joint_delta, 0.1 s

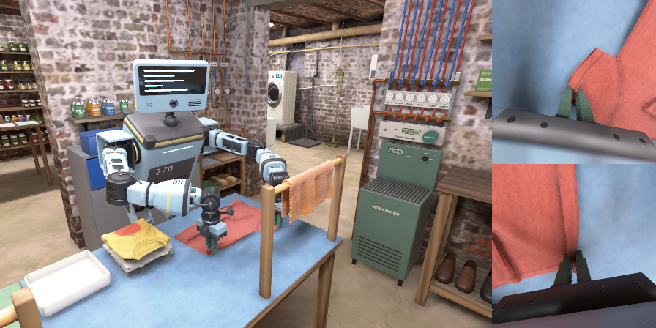R joints 113 26 -94 76 87 -83 -45, 597 -160 835, 0 0 -100, 100 8 0, 10. L joints 113 15 -94 51 89 -82 -49, 661 154 835, 1 0 -100, -100 -9 -1, 10. Torso joints 385. Base. Camera 1307 -733 1478, -65 69 -32, 73 69 1

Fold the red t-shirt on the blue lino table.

R498504500506498501506498 L499504500509500499505499 B500500500
